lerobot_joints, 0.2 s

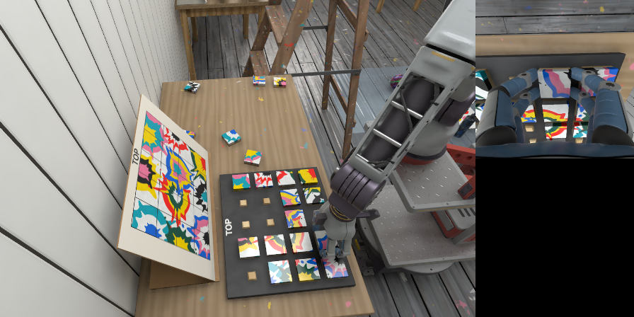R joints -38 29 124 1 26 -54, 644 276 32, 1 2 -100, 0 100 2, 47, tips 18 -32 146, 18 31 146, -18 31 146, -18 -32 147. Torso joints 386. Camera 896 555 746, -5 -62 -78, -100 9 -1
{"j1.pos": -37.7, "j2.pos": 28.5, "j3.pos": 124.4, "j4.pos": 1.4, "j5.pos": 26.2, "j6.pos": -53.8, "grip.pos": 37, "thumb_x.pos": 18.5, "thumb_y.pos": -31.9, "thumb_z.pos": 146.3, "index_x.pos": 18.4, "index_y.pos": 31.0, "index_z.pos": 145.7, "middle_x.pos": -18.4, "middle_y.pos": 30.9, "middle_z.pos": 146.2, "ring_x.pos": -18.4, "ring_y.pos": -32.3, "ring_z.pos": 146.8, "t1.pos": 386.3}

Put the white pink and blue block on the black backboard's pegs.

{"j1.pos": -38.0, "j2.pos": 28.6, "j3.pos": 124.1, "j4.pos": 0.3, "j5.pos": 26.7, "j6.pos": -52.6, "grip.pos": 39, "thumb_x.pos": 18.5, "thumb_y.pos": -32.9, "thumb_z.pos": 146.3, "index_x.pos": 18.4, "index_y.pos": 32.9, "index_z.pos": 145.8, "middle_x.pos": -18.4, "middle_y.pos": 32.7, "middle_z.pos": 146.3, "ring_x.pos": -18.4, "ring_y.pos": -32.9, "ring_z.pos": 146.9, "t1.pos": 386.2}
